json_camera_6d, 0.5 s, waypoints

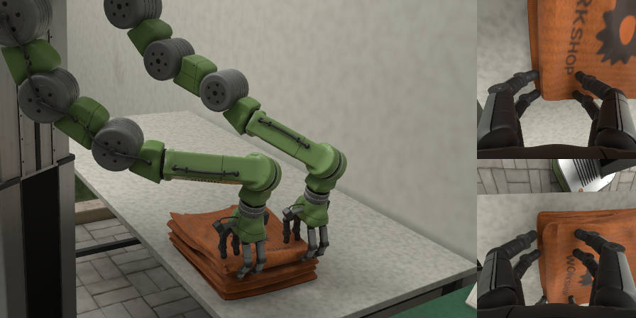R 0 244 1352, -18 85 49, -52 -51 69, 56, tips 18 -37 146, 18 36 147, -18 36 146, -18 -36 146. L 159 222 1453, -18 85 49, -52 -51 69, 56, tips 18 36 147, 18 -36 147, -18 -36 147, -18 36 146. Base. Camera 775, 8 -94 -34
{"right": {"position": [0.000, 0.244, 1.352], "rotation": [-0.837, 0.129, -0.532, -0.516, -0.511, 0.688], "gripper": 0.056, "thumb": [0.018, -0.037, 0.146], "index": [0.018, 0.036, 0.147], "middle": [-0.018, 0.036, 0.146], "ring": [-0.018, -0.036, 0.146]}, "left": {"position": [0.159, 0.222, 1.453], "rotation": [-0.835, 0.132, -0.534, -0.520, -0.508, 0.687], "gripper": 0.056, "thumb": [0.018, 0.036, 0.147], "index": [0.018, -0.036, 0.147], "middle": [-0.018, -0.036, 0.147], "ring": [-0.018, 0.036, 0.146]}, "base": [0.000, 0.000, 0.000]}

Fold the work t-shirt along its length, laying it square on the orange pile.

{"right": {"position": [0.000, 0.241, 1.351], "rotation": [-0.834, 0.129, -0.536, -0.523, -0.494, 0.695], "gripper": 0.060, "thumb": [0.018, -0.038, 0.146], "index": [0.018, 0.038, 0.146], "middle": [-0.018, 0.039, 0.147], "ring": [-0.018, -0.039, 0.146]}, "left": {"position": [0.159, 0.219, 1.451], "rotation": [-0.835, 0.131, -0.535, -0.523, -0.493, 0.695], "gripper": 0.061, "thumb": [0.018, 0.039, 0.146], "index": [0.018, -0.038, 0.146], "middle": [-0.018, -0.039, 0.147], "ring": [-0.018, 0.039, 0.147]}, "base": [0.000, 0.000, 0.000]}
